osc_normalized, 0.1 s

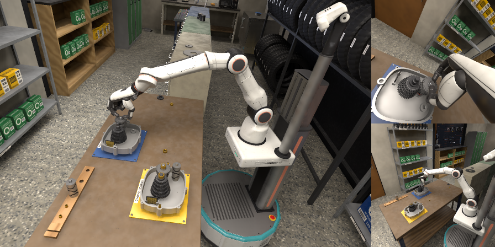R 819 -26 138, 4 -2 -100, 90 -43 5, 8, tips 24 44 155, 25 83 158, 9 64 89, -14 61 79, -32 60 72. Base. Camera 703 1017 839, -18 -80 -57, -98 15 10

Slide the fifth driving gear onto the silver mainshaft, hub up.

[0.001, -0.002, -0.025, 0.000, 0.000, 0.000, 1.00, 0.000, 0.000, 0.000, 0.000, 0.000, 0.000, 0.000, 0.000, 0.000, 0.000, 0.000, 0.000, 0.000, 0.000, 0.000, 0.000, 0.000, 0.000]
